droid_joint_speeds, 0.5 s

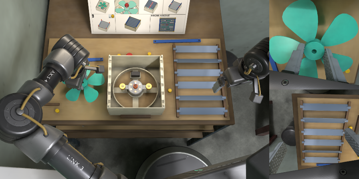R joints 151 16 -121 132 -43 36 -155, 355 -126 256, 0 0 -100, 0 100 0, 110. L joints 116 40 -127 96 -68 18 -156, 548 357 96, 1 0 -100, -87 49 0, 36. Torso joints 725. Base. Camera 168 260 1045, 30 -9 -95, -25 -97 1

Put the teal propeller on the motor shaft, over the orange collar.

[0.00, 0.00, 0.00, -0.01, 0.00, 0.01, -0.01, 0.00, 0.35, -0.19, 0.06, 0.17, -0.10, 0.30, 0.30, 0.76, -0.002, 0.000, 0.000, 0.000]
